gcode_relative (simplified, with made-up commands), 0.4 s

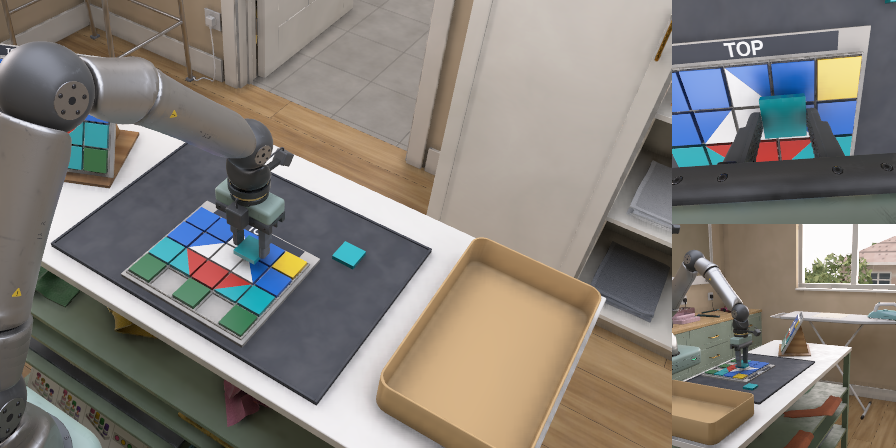R 539 -35 923, 1 0 -100, 0 -100 0, 45. Base. Camera -135 -557 1818, 63 33 -70, 53 -85 7

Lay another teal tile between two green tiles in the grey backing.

G91 G1 X-81.9 Y59.1 Z-5.5 A0.0 B0.0 C0.0 S39.3
